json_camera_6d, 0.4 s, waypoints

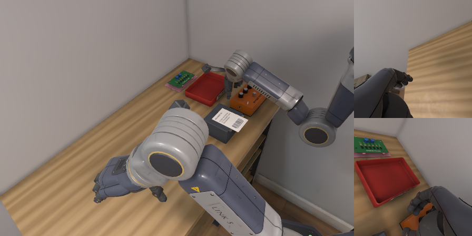R 213 -104 914, 8 70 71, 18 -71 68, 29, tips 15 25 124, 24 69 125, 7 69 125, -10 40 66, -22 39 59. L -87 149 456, 9 70 71, 96 14 -26, 96, tips 15 12 123, 21 -106 124, 4 -106 125, -13 -107 122, -28 -104 102. Base. Camera 697, -9 -70 -71
{"right": {"position": [0.213, -0.104, 0.914], "rotation": [-0.981, -0.068, 0.183, 0.176, -0.708, 0.684], "gripper": 0.029, "thumb": [0.015, 0.025, 0.124], "index": [0.024, 0.069, 0.125], "middle": [0.007, 0.069, 0.125], "ring": [-0.010, 0.040, 0.066], "little": [-0.022, 0.039, 0.059]}, "left": {"position": [-0.087, 0.149, 0.456], "rotation": [0.281, -0.700, 0.656, 0.956, 0.142, -0.258], "gripper": 0.096, "thumb": [0.015, 0.012, 0.123], "index": [0.021, -0.106, 0.124], "middle": [0.004, -0.106, 0.125], "ring": [-0.013, -0.107, 0.122], "little": [-0.028, -0.104, 0.102]}, "base": [0.000, 0.000, 0.000]}

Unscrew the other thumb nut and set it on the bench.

{"right": {"position": [0.333, -0.150, 0.942], "rotation": [-0.777, -0.394, 0.491, 0.623, -0.594, 0.509], "gripper": 0.029, "thumb": [0.015, 0.025, 0.124], "index": [0.024, 0.069, 0.125], "middle": [0.007, 0.069, 0.125], "ring": [-0.010, 0.040, 0.066], "little": [-0.021, 0.039, 0.059]}, "left": {"position": [-0.086, 0.149, 0.456], "rotation": [0.281, -0.700, 0.656, 0.956, 0.142, -0.258], "gripper": 0.096, "thumb": [0.015, 0.012, 0.123], "index": [0.021, -0.106, 0.124], "middle": [0.004, -0.106, 0.125], "ring": [-0.013, -0.107, 0.122], "little": [-0.028, -0.104, 0.102]}, "base": [0.000, 0.000, 0.000]}
